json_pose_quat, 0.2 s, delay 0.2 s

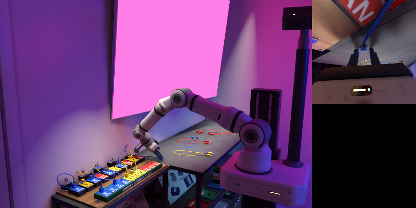R -130 -598 22, -53 32 -78, -52 -86 0, 31. Base. Camera 1327 251 654, -84 -51 -18, -52 86 0
{"arm": {"position": [-0.130, -0.598, 0.022], "rotation": [0.087, -0.910, 0.255, 0.317], "gripper": 0.031}, "base": [0.000, 0.000, 0.000]}

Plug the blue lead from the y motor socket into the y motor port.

{"arm": {"position": [-0.131, -0.598, 0.022], "rotation": [0.088, -0.910, 0.255, 0.315], "gripper": 0.000}}
